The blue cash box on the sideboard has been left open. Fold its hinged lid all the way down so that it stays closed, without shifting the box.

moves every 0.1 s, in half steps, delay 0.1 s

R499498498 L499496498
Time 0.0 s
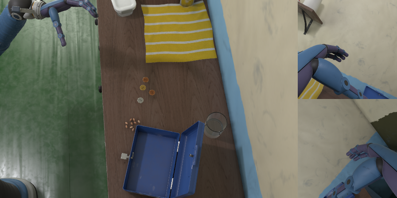C566 R469761260565503576576504435116t515473639i523611642m506611642r489611637e402861170 L454779433566508426430541442116t515527639i523389642m506389642r489389637e336887467

L504498489503500500500t500497501i500504500m500504500r500504500
L514500473506500501500t500494502i500507500m500507500r500507500
R496496498 L529502456510502503500t500491502i500510500m500510500r500510500
L541504442515502503500t500490501i500510500m500510500r500510500
L551506429518502503500t500492503i500510500m500510500r500510500
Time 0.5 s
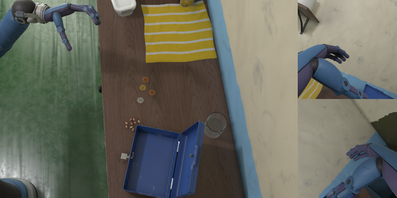C566 R469761260565503576576504435116t515473639i523611642m506611642r489611637e402861170 L458780429566512426429542444108t515520641i523397642m506397642r490396637e339886467

L557508421521502504500t500492501i500510500m500510500r500510500
L561508416522502505500t500497501i500505500m500505500r500505500
L561508416522502505500t500495498i500504500m500504500r500504500
L562510417522502505500t500497502i500503500
L562510417525502506500t500484500i499512500m500507500r500501500
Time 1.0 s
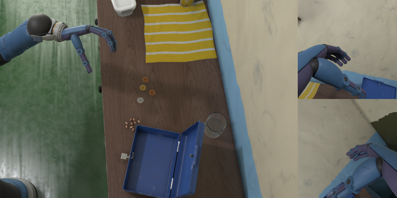C566 R469761260565503576576504435116t515473639i523611642m506611642r489611637e402861170 L473784409563528428426549454087t515512644i523410642m506409642r490409637e354879466

L563510416525502506500t500502500i500499500m500501500
L563510416525502506500t500503497i500498500
L565512418525502506500t500504497i501494500m500497500
L563512419525502506500i500498500
L566512419525502506500
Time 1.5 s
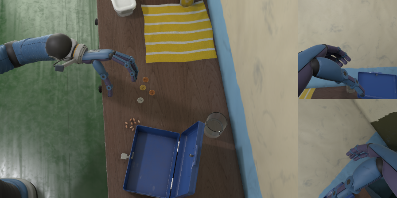C566 R469761260565503576576504435116t515473639i523611642m506611642r489611637e402861170 L492789386559549436422554468081t515508642i523411642m506411642r490410637e374870460

L567512421528502506500
L567512421528504506500
L567514421529504508500
L568516422531502506500
L570516424531502506500
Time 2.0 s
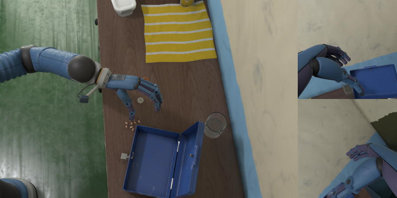C566 R469761260565503576576504435116t515473639i523611642m506611642r489611637e402861170 L511795365554567449418554484081t515507642i523411642m506411642r490410637e394859449

L571516425531502506500
L573518424533504507500
L572520427535504508500
L573520431536504507500
L568518438533502507500
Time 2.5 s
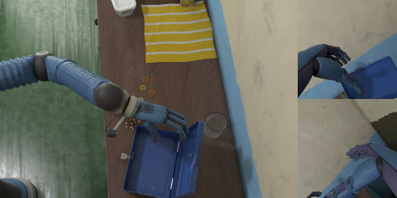C566 R469761260565503576576504435116t515473639i523611642m506611642r489611637e402861170 L528801348548582467414551501081t515507642i523411642m506411642r490410637e412846434

L562518446531502506500
L550516457528502506500
L541512468522502505500e529460453
L525506480514502502500e517472473
Le507490487
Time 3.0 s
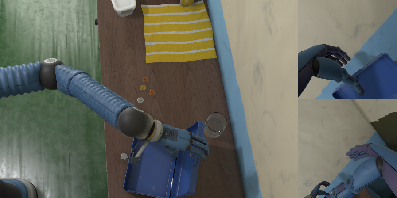C566 R469761260565503576576504435116t515473639i523611642m506611642r489611637e402860170 L544807335541591491411542517081t515507642i523411642m506411642r490410637e424832419

L500498503
hold
L497496502500500500500
L500500500
L512514498
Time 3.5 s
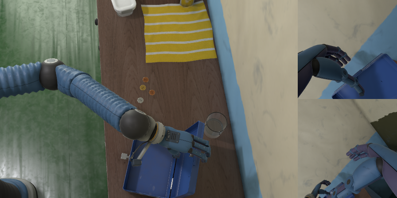C566 R469761260565503576576504435116t515473639i523611642m506611642r489611637e402860170 L545807335541591492411542518081t515507642i523411642m506411642r490410637e424831418

L524534498500500503500
L524552498
L519560498500500503500
L508560501500500503500
L500550503500500503500t500499500i500502500m500502500r500502500
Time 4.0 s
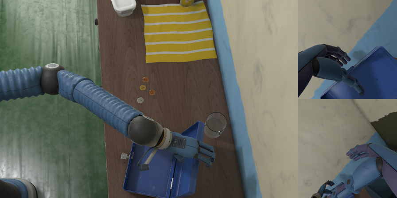C566 R469761260565503576576504435116t515473639i523611642m506611642r489611637e402860170 L550819334539592492410540518081t515507642i523411642m506411642r490410637e424835415

L488534504501500502500t500495501i500505500m500506500r500506500
L481516505t500492501i500509500m500509500r500509500
L477498506500500497500t500490502i500510500m500505500r500505500
L472488507499500496500t500495501i500505500m500505500r500505500e491506520
L463478509498500494500t500499500i501500500m500501500r500504500
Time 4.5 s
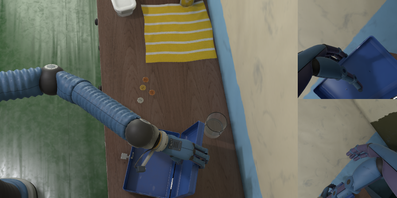C566 R469761260565503576576504435116t515473639i523611642m506611642r489611637e402860170 L547826335539592492410540518062t515497643i523421642m506419642r490418637e422840417

L450474512497500493500t500492501i500505499m500502499r500501500
L434478514497500487500t500479503i499512498m500506499r500503499
L423484518496500483500t501470502i498517496m500509498r500504499
L417498518497500480500t500507499i500497501m500500501r500502500
L418508519495500478500i501490502
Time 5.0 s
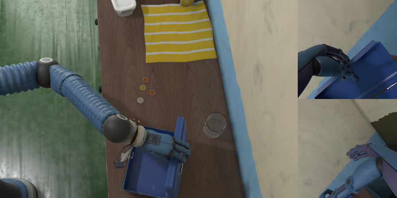C566 R469761260565503576576504435116t515473639i523611642m506611642r489611637e402860170 L532821338550586490415551517029t516474646i522433640m506428641r490423637e416846427

L423518518494500477500t499520497i501490502e442562549
L428530516493500475500t500506498i500498500m500499500
L432540514494500474500t500501500
L434548514494500474500
L442556513494500474500t500499500
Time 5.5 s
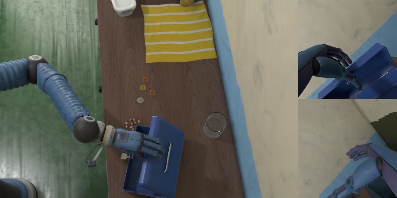C566 R469761260565503576576504435116t515473639i523611642m506611642r489611637e402861170 L514828341568572487429569514058t515495644i523423642m506423642r490422637e400863439

L449560513494500474500
L458556508495500478500t500498500e428572506
L468546508498500484500t500498500
L477536506498500488500
L479530506497500490500
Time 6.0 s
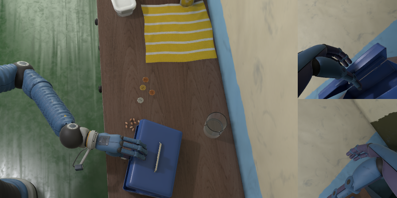C566 R469761260565503576576504435116t515473639i523611642m506611642r489611637e402861170 L503842343580558484443582511057t515494644i523423642m506423642r490422637e380883443

L481522505498500491500
L481514505
L481508505
L484508505499500498500t499499500
L485506504
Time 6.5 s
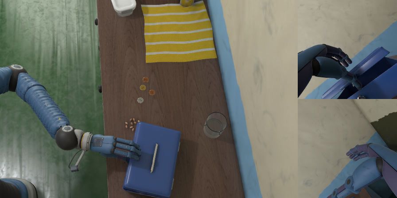C566 R469761260565503576576504435116t515473639i523611642m506611642r489611637e402861170 L499847344583554484448584511057t515494644i523423642m506423642r490422637e372890442

L488506504
L488502504
L485500504t500498500
L477498506
L472498507t500501500e487500513
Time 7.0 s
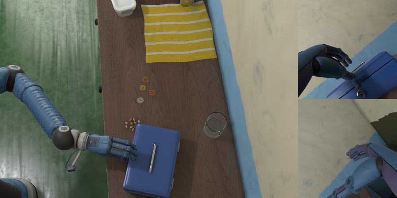C566 R469761260565503576576504435116t515473639i523611642m506611642r489611637e402861170 L496849345583553483448585510055t514493644i523423642m506423642r490422637e368892443

L481496505
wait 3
Lt501500500
hold
L497496502
L495494504
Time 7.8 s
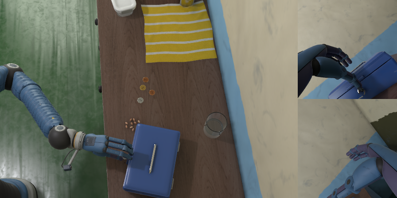C566 R469761260565503576576504435116t515473639i523611642m506611642r489611637e402861170 L493849345583553483448585510056t515494644i523423642m506423642r490422637e366892445

L495494504
hold
hold
L490480503502500509500t500503499i500497500m500497500r500497500
L481460505504500517500t500507499i500494500m500493500r500493500
L473438508504500525500t500510498i500491500m500491500r500490500
